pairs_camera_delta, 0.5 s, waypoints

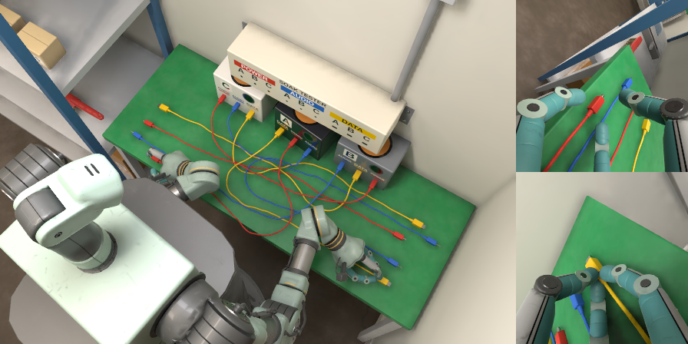R 314 277 1346, 71 63 32, -43 3 90, 6, tips 0 -13 147, 10 0 147, -10 0 147. L -295 -32 1458, -66 -19 72, -51 -60 -62, 44, tips 0 30 147, 26 -15 147, -26 -15 147. Base. Camera 1372, -3 -38 -93

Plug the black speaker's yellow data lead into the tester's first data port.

R: position x=+1 y=-3 z=-15 rotation rx=+0.1 ry=-0.4 rz=+0.2 grip=-6 thumb thumb_x=+0 thumb_y=+6 thumb_z=-3 index index_x=-10 index_y=+1 index_z=-4 middle middle_x=+8 middle_y=+1 middle_z=-4 | L: position x=+1 y=+0 z=+0 rotation rx=+0.0 ry=-0.1 rz=+0.0 thumb thumb_x=+0 thumb_y=+0 thumb_z=+0 index index_x=+0 index_y=+0 index_z=+0 middle middle_x=+0 middle_y=+0 middle_z=+0 | base forward=+0 left=+0 turn_left=+0.0
